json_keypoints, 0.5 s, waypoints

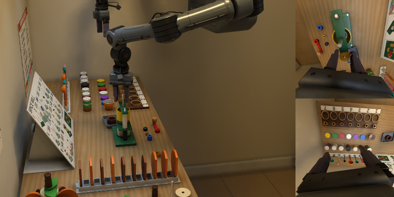R 361 -534 344, 0 0 -100, 0 100 0, 94. L 444 -49 166, 0 0 -100, 83 -56 0, 38. Base. Camera 1014 1463 868, -38 -83 -40, -91 41 1
{"right": {"points": [361.0, -534.4, 464.2, 361.0, -591.3, 344.2, 361.0, -477.3, 344.2]}, "left": {"points": [444.4, -48.6, 285.9, 468.4, -65.1, 165.9, 420.2, -32.6, 165.9]}, "base": [0.0, 0.0, 0.000]}

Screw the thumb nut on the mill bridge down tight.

{"left": {"points": [443.7, -48.9, 286.4, 470.4, -37.0, 166.4, 417.3, -60.7, 166.3]}}
